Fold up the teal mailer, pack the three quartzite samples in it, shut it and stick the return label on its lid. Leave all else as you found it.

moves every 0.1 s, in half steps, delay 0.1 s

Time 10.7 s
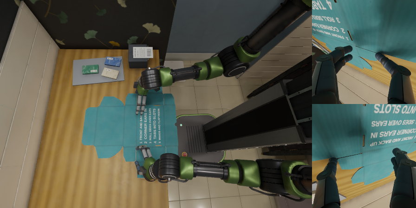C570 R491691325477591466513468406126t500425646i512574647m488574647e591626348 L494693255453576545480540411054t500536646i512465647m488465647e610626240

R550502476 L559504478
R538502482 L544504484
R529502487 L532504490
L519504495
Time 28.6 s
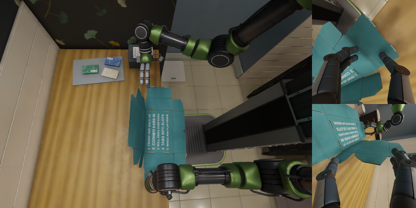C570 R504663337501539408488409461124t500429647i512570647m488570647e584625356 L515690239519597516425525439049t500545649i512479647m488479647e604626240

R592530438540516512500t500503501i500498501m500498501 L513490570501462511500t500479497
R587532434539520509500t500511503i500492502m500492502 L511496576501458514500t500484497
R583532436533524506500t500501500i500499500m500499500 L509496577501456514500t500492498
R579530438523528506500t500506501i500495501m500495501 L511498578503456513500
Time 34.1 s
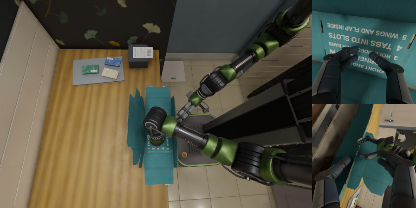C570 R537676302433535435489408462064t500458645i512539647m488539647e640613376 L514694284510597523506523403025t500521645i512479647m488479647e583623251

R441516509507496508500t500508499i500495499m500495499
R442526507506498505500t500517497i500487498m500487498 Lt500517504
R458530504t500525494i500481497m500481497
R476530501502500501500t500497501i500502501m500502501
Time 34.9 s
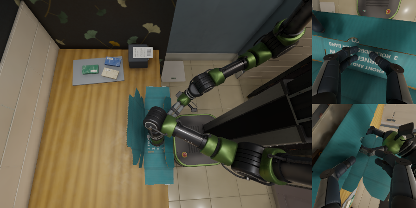C570 R526682304432533435495409459045t500472645i512535647m488535647e635617367 L514694284510597523506523403025t500521645i512479647m488479647e583623251

R500538500t500479502
R498538499t500476502
R498534499t500472502 Lt500518504
Rt500468502
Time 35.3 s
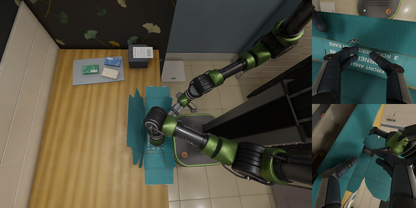C570 R526685304432533435496409459042t500477643i512535647m488535647e635618367 L514694284510597523506523403026t500522645i512479647m488479647e583623251

R498526499t500465502
Rt500463501
Rt500460500
Rt500458500
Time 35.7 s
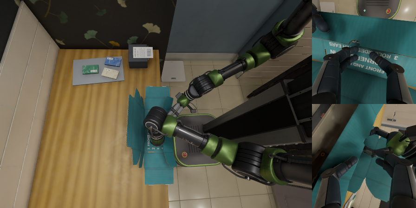C570 R526685304432533435496409459043t500475643i512535647m488535647e634618367 L514694284510597523505523403026t500522645i512479647m488479647e583623251

Rt500456499
Rt500456499 Lt500519504
hold
hold
hold
hold
hold
hold
hold
hold
hold
hold
hold
Lt500520504
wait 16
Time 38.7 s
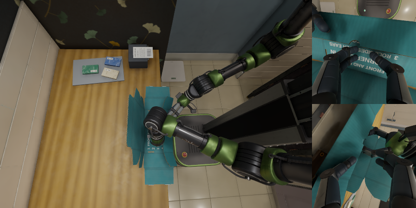C570 R526685304431533435496409459045t500473644i512535647m488535647e635618367 L514694284510597523505523403026t500522646i512479647m488479647e583623251

R507518501
R520506501
R536498501
R546492501t500465498i500498500m500498500
R551488500501496493500
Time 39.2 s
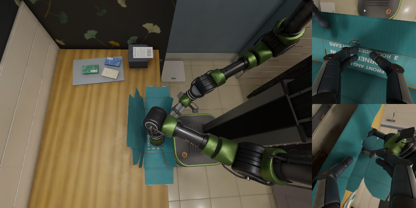C570 R531682304432534435495409458065t500453646i512535647m488535647e637616372 L514694284510597523506523403026t500522646i512479647m488479647e583623251

R556486501504492488500t500490499i500496500m500496500
R557482505507486482500t500508500i500496500m500496500
R555480509510482478500t500514501i500495500m500495500
R540488514516478474500t500513501
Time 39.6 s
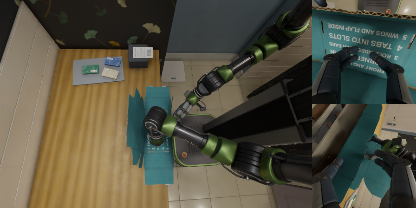C570 R541680305439542432490411455064t500450645i512531647m488531647e642612376 L514694284510597523506523403026t500522646i512479647m488479647e583623251

R523496516519476474500t500512500i500496500m500496500
R510502519519474474500t500512500
R505504519519474474500t500512500i500497500m500497500
R502506523520476475500t500512500
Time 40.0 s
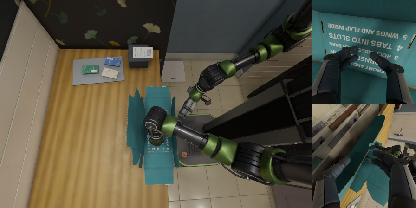C570 R545679308454555430485418445048t500462646i512527647m488527647e644613368 L514694284510597523506523403026t500522646i512479647m488479647e583623251

R502506523525478476500t500503499i500496499m500496499
R501508524526480477500t500509498i500490498m500490498
R504508524527482476500t500505500i500498500m500498500 Lt500520503
R503510525527482476500
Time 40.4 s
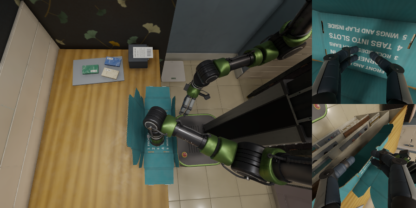C570 R546681313474571435482430431030t500474645i512520646m488520646e638617363 L514694284510597523506523403026t500522645i512479647m488479647e583623251

R503512525528482479500t500499501i500501501m500501501
R502516532531484487500t500504499i500497499m500497499
R501522540537488496500t500502500i500500501m500500501
R502524545539490503500t500503500i500498500m500498500
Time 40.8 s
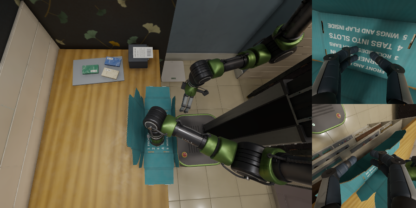C570 R547683318485582445483443419028t500475645i512521646m488521646e633619362 L514694284510597523506523403026t500522645i512479647m488479647e583623251

R501526547541490507500t500501501i500501501m500501501 Lt500519504
R501526547542490508500i500501500m500501500
R501528547542490508500i500501500m500501500
R499528548542490508500
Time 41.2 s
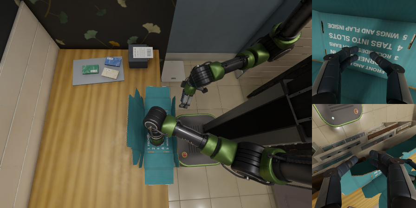C570 R548687326485592465490463408028t500477646i512522647m488522647e632619366 L514694284510597523506523403026t500522645i512479647m488479647e583623251

R499528548541490507500t500501500i500499500m500499500
R501528550541490507500
R496526546539492509500
R478518534528494507500
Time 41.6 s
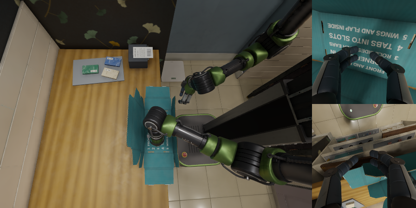C570 R548693336481598489498489401026t500478646i512521647m488521647e630619369 L514694284510597523506523403026t500522645i512479647m488479647e583623251

R454510522 Lt500519505
R439502518505498504500
R435502517
R433500510493498505500
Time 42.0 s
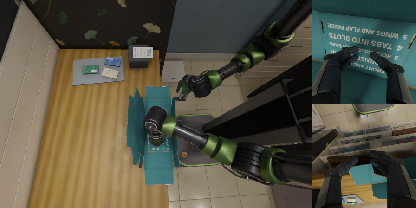C570 R540694340478598495500494400026t500478646i512521647m488521647e626621364 L514694284510597523506523403026t500522646i512479647m488479647e583623251

R432500499486498504500
R435498485477496500500
R438496475471496492500
R448496463469494485500
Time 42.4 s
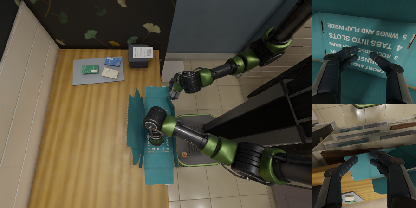C570 R530694339478597486501486401026t500478646i512521647m488521647e621623358 L514694284510597523506523403026t500522646i512479647m488479647e583623251

R455496453471496479500
R463496444478496477500 Lt500520503
R471494438483498476500m500501500
R477492433492498478500
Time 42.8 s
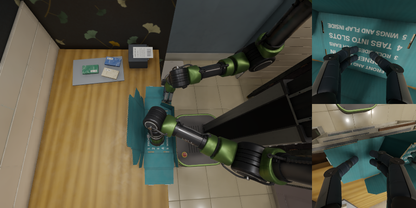C570 R524693331490595470501470405026t500478646i512521647m488520647e610626353 L514694284510597523506522403026t500522646i512479647m488479647e583623251

R483490432501500483500
R494494431504500488500
R509498432505500494500
R523502436i500502500
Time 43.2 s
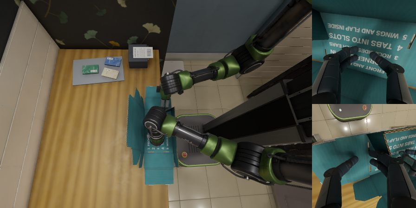C570 R522692320499595470498470405025t500478646i512520647m488521647e602626351 L514694284510597523506522403026t500522646i512479647m488479647e583623251

R534506445
R527506463501500498500
hold
hold
